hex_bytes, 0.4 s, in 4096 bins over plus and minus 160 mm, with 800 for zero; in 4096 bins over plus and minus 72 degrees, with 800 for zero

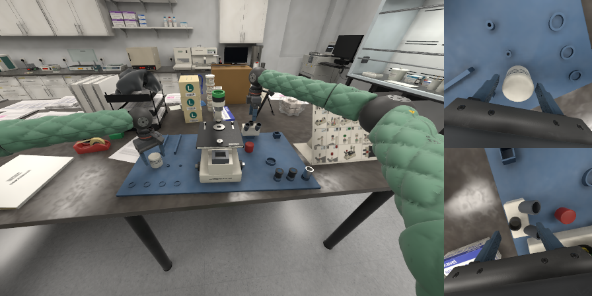R 178 369 804, 0 100 0, 4 0 -100, 74. L -322 468 539, 0 100 0, -67 0 -74, 76. Base. Head -1 36. Camera 1417, 0 60 80, 100 0 0

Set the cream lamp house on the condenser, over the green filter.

80080080080080080053F7FD7FC84F7FF804800AC4800800800800800
